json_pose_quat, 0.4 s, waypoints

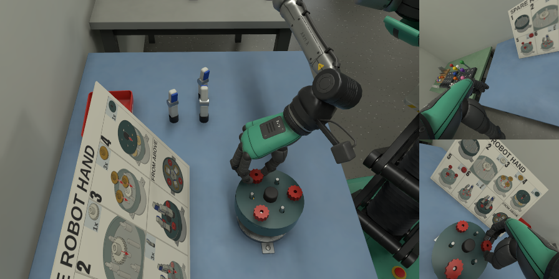R 522 -209 108, 1 0 -100, 83 -56 1, 17, tips 9 31 123, 24 62 125, 7 63 125, -10 42 56, -22 42 51. L 543 178 241, 0 0 -100, -100 0 0, 96, tips 15 12 123, 21 -106 124, 4 -106 125, -12 -107 122, -28 -104 102. Base. Camera 849 8 686, -42 -46 -78, -75 66 2
{"right": {"position": [0.522, -0.209, 0.108], "rotation": [0.002, 0.883, 0.469, 0.004], "gripper": 0.017, "thumb": [0.009, 0.031, 0.123], "index": [0.024, 0.062, 0.125], "middle": [0.007, 0.063, 0.125], "ring": [-0.010, 0.042, 0.056], "little": [-0.022, 0.042, 0.051]}, "left": {"position": [0.543, 0.178, 0.241], "rotation": [0.000, 0.707, -0.707, 0.000], "gripper": 0.096, "thumb": [0.015, 0.012, 0.123], "index": [0.021, -0.106, 0.124], "middle": [0.004, -0.106, 0.125], "ring": [-0.012, -0.107, 0.122], "little": [-0.028, -0.104, 0.102]}, "base": [0.000, 0.000, 0.000]}

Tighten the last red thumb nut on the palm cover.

{"right": {"position": [0.522, -0.211, 0.108], "rotation": [0.001, 0.892, 0.453, 0.000], "gripper": 0.002, "thumb": [0.019, 0.055, 0.115], "index": [0.022, 0.051, 0.121], "middle": [0.005, 0.051, 0.120], "ring": [-0.010, 0.043, 0.056]}, "left": {"position": [0.542, 0.178, 0.242]}}
